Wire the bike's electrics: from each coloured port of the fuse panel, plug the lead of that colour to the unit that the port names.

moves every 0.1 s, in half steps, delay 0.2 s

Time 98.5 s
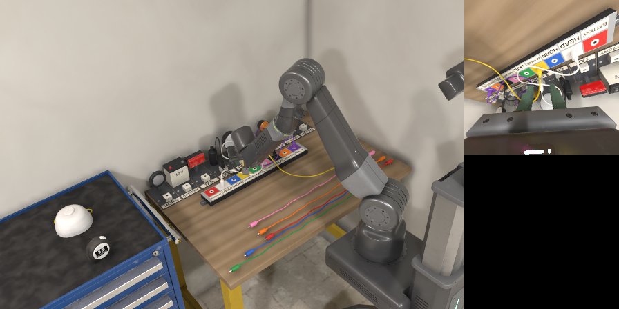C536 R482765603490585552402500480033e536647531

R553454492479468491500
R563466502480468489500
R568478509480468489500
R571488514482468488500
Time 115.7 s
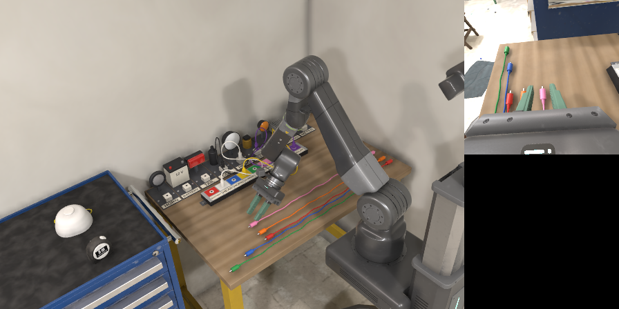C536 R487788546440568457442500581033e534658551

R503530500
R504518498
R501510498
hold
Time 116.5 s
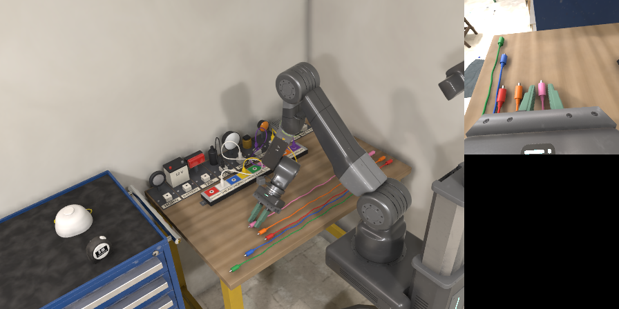C536 R487797547440568457442500581026e530664556

hold
hold
hold
hold
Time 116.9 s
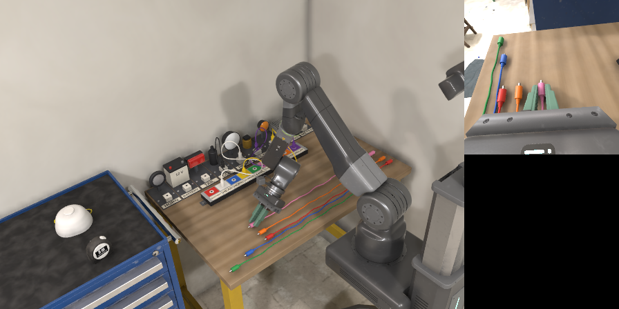C536 R487797547441568458442500582013e530664556

hold
R504484501501498498500
R507466504504496495500
R513446506510494488500
R516430508515490481500
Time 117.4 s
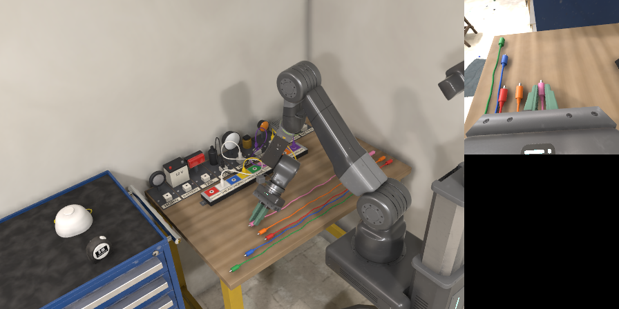C536 R487793547442570458441500581013e532660553

R515418513519486477500
R518414520522486474500
R517414530523486475500
R520418539523484475500
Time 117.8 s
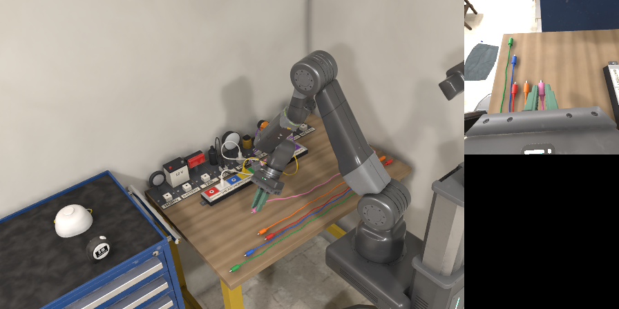C536 R491776550459584464434500575013e542645535

R518428554525484476500
R517438565525486476500
R515450577526486477500
R514462584526484477500
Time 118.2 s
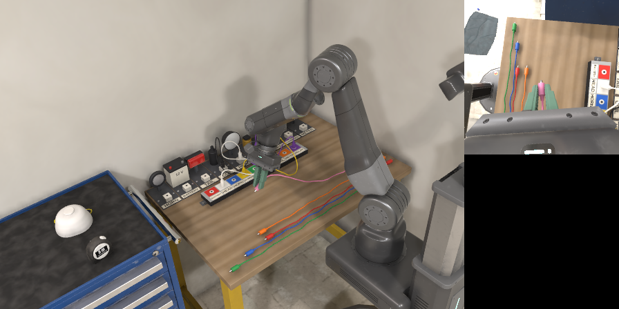C536 R495760562479595476426500567013e550638525

R512476587526484477500
R509486590526484480500
R509490593528486482500
R509492593531486481500
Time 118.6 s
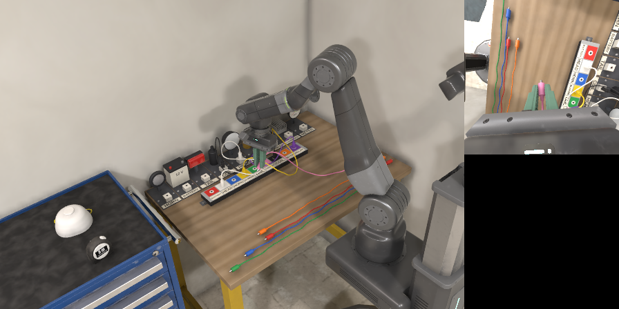C536 R497754581496600494418500558013e548640527

R509496593531484481500
R509504593530484483500
R511516591530484483500
R510528589531484484500
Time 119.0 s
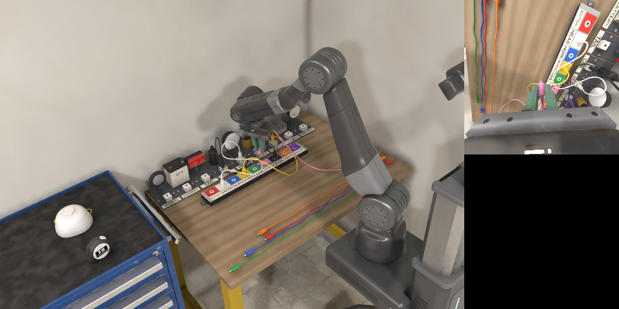C536 R499753602510598517412500548013e542644533

R511544579531484487500
R513560570531484487500
R512572559533486488500
R510580544533486488500
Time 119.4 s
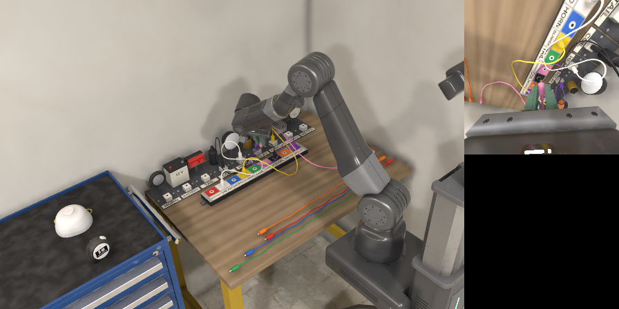C536 R501762620517590540407501538013e535651541

R509578530529484490500
R508568519526486493500
R505554509518490497500
R505538504510492498500
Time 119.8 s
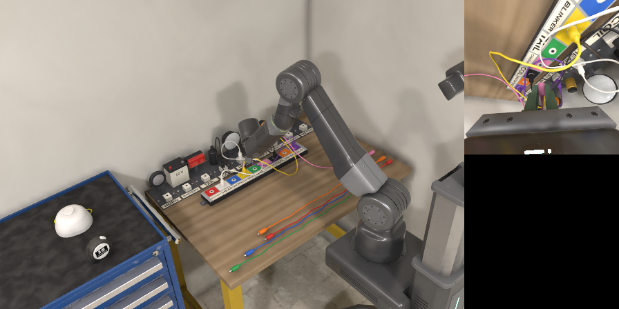C536 R502777628518577562404500528013e528661550

R505522504506496499500
R503512503503500500500
R503504500
hold
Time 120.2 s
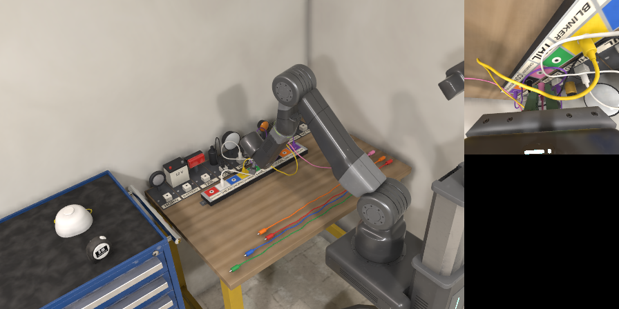C536 R502783629517573566403500525013e527665554

hold
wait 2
R503506500
R502516501
R502518501
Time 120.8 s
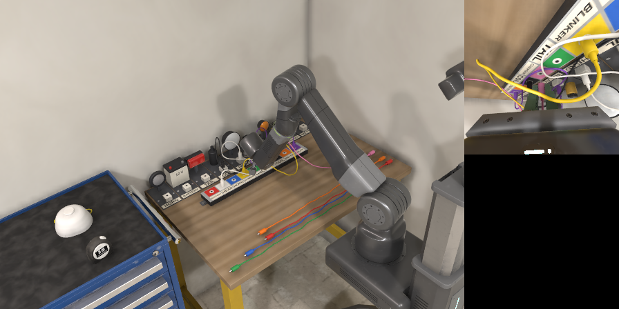C536 R503784629517573566403500525013e526665555

R503514500
R501516498
R501520498
R501522498
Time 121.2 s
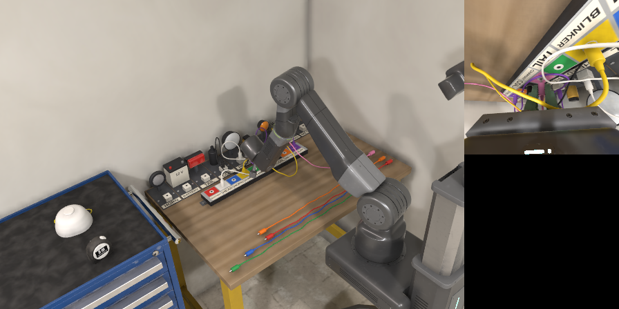C536 R503788629517573566403500525013e525668557

R501526498
R501526498
R503522500
R503514500
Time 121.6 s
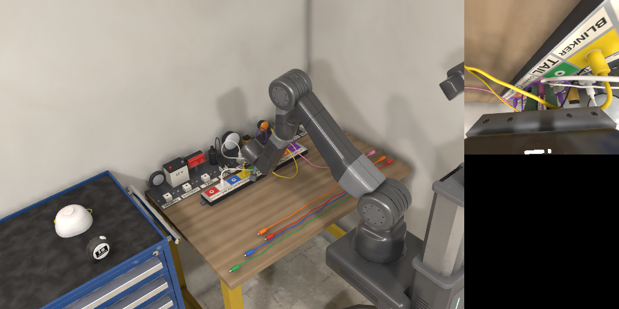C536 R503790629518572568403500525013e524670558

R503504500
R503502500
hold
hold
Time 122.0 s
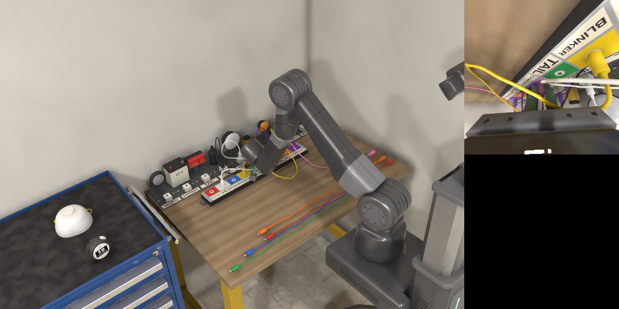C536 R503790629517572567403500525013e524669558

R501498498500500500500
hold
hold
hold
R501498498500500500510
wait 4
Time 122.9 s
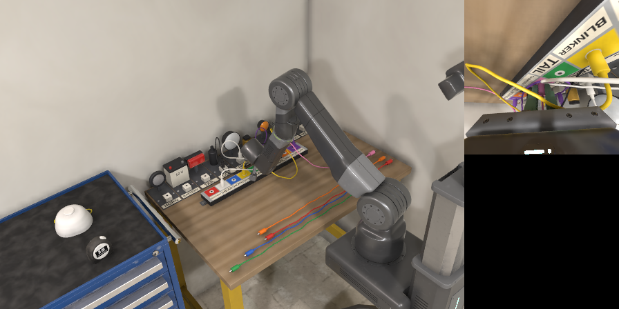C536 R503790629518572567403500525021e524669558

hold
R501496498500500500509
R501488493499500502500
R499474486497498500500
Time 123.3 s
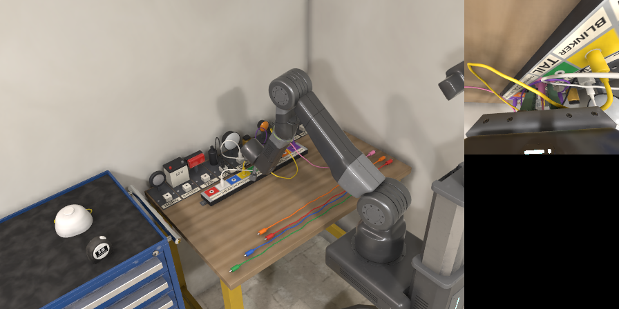C536 R503790629518573567403500525032e525669557

R497460482494494501500
R496448476493490502500
R496440473490482502500
R496436471485476503500
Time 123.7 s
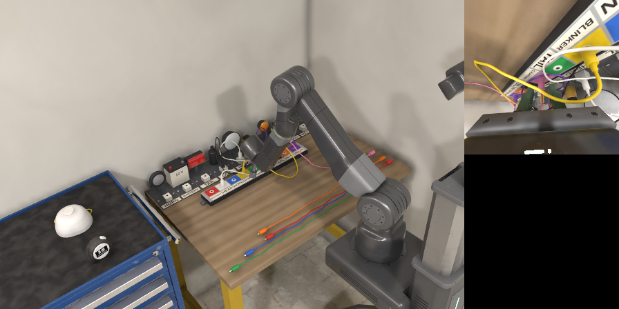C536 R502783626515575565402500522032e528662552

R498434470480472502500
R503434471480468499500
R513434475480468499500
R525436476480468499500
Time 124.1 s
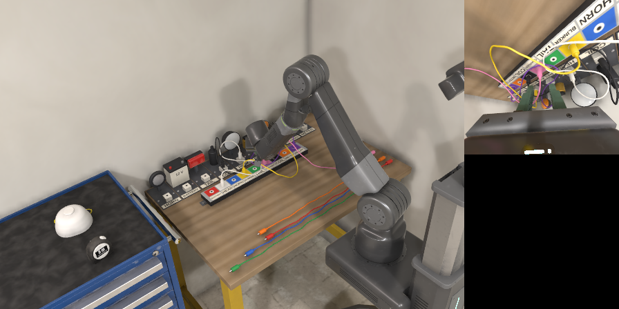C536 R501769620502582557400500503032e539649541

R536444481480468496500
R549454488479468494500
R560466492479468494500
R568476499481468492500
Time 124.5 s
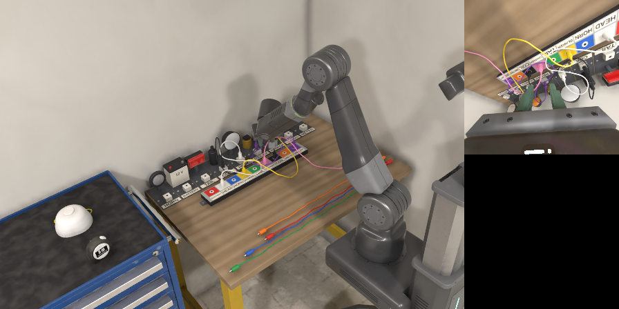C536 R507756615490590543402500478032e551641533

R570484506481468492500
R569492507481468492500
R571498509482468490500
R571502511485466487500
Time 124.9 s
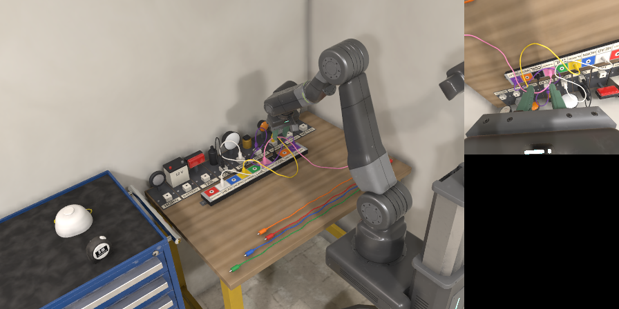C536 R522751616486596526411500455032e560638534

R572502513483466486500
R572502513484468485500
R571502511486468486500
R571502511487468484500
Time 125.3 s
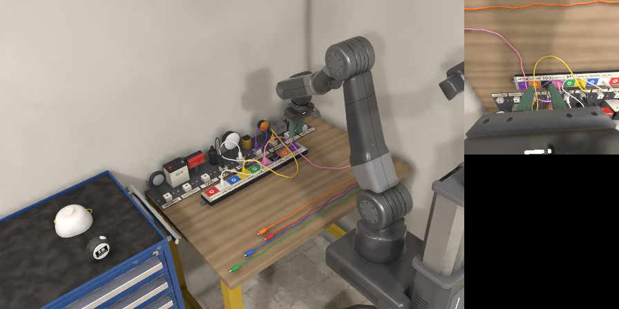C536 R537751619490599510425500434032e564640541

R571502511488468483500
R569502510488468483500
R571500511490470484500
R571500511491470482500
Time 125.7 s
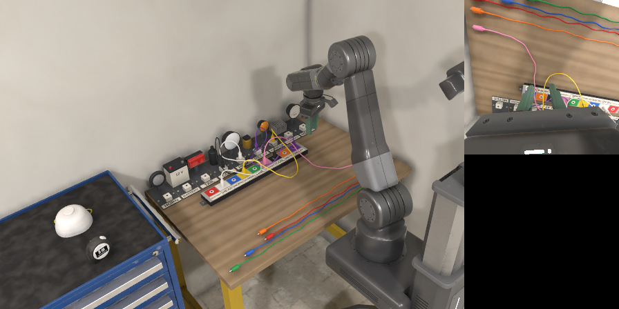C536 R553752622501600499444500417032e566642547

R571502511492468481500
R571500511494468479500
R569500510494468479500
R569502510495468481500
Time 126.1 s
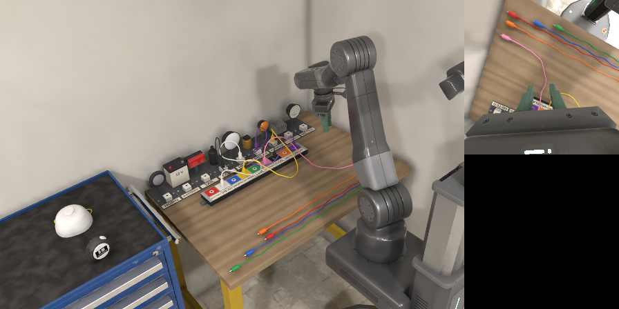C536 R569753625515599494465500406032e568644552

R571504511498468480500
R570506513499468479500
R565512512499468479500
R565518512501468480500
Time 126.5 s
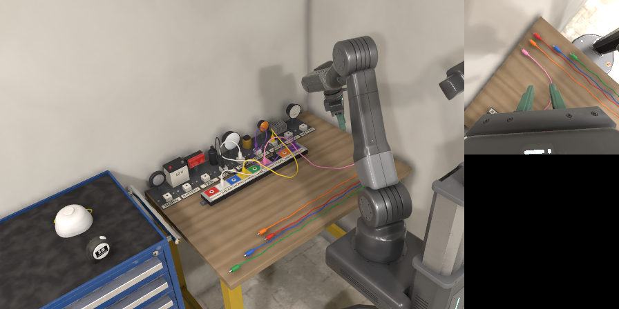C536 R585754628531595497490500401032e570646554

R564526513502468478500
R560534512504470480500
R554540513505470481500
R548546514506468479500
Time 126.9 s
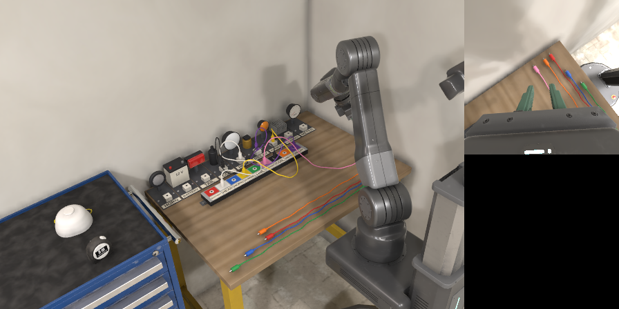C536 R599759631546589506514499401032e573648558

R541554513506468479500
R534558512508468481500
R528560513510468482500
R521560512511468483500
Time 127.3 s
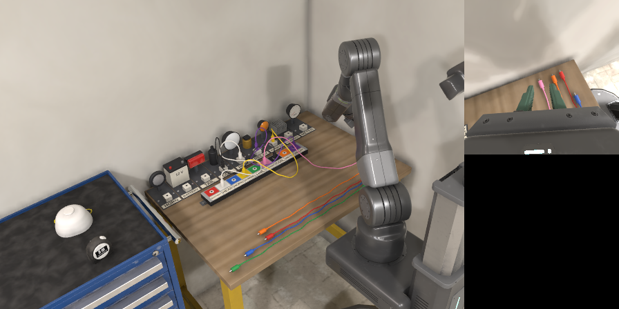C536 R610770635555580522538499407032e576653566

R514556509511470486500
R509546505509476489500
R506532502506484492500
R504520501507490495500
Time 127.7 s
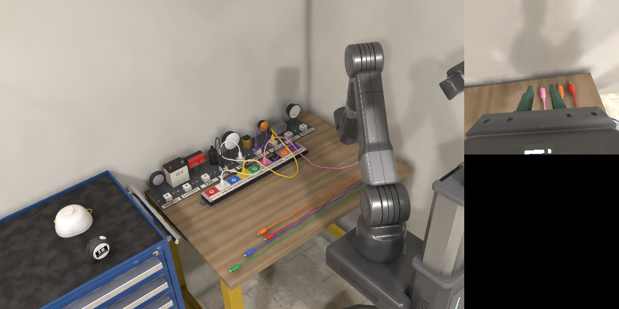C536 R614783637557571540558499419032e584661575

R503510500
R500504500
R500500500
hold
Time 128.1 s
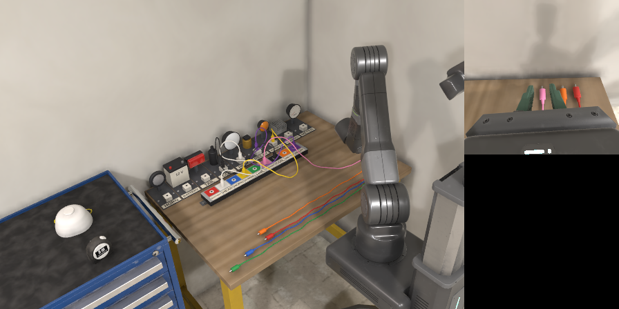C536 R615788638557568546563500422032e586664578

hold
hold
R498516496500506500493
R499534494500510500500
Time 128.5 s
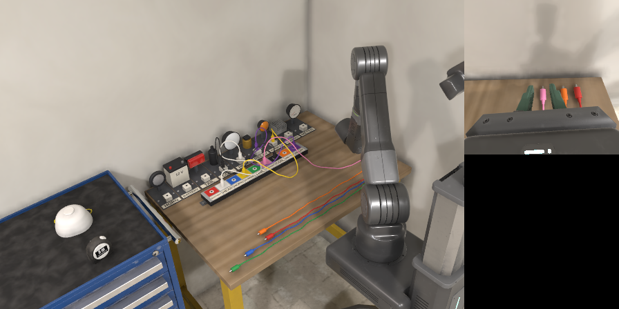C536 R615788638557568546563500422032e586664578

R500536497
R500528497500502500500
R500518497
R498508499
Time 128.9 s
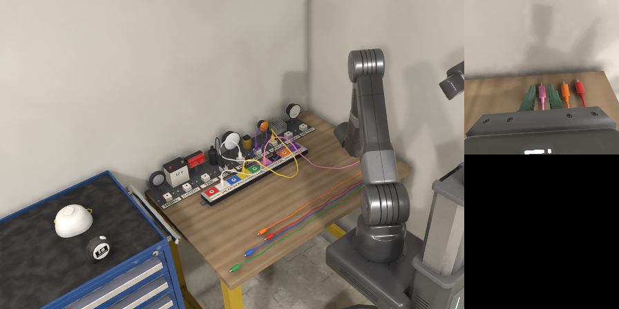C536 R615795638559568543559500419025e586670583

R500502497
hold
hold
R500498497500500500475
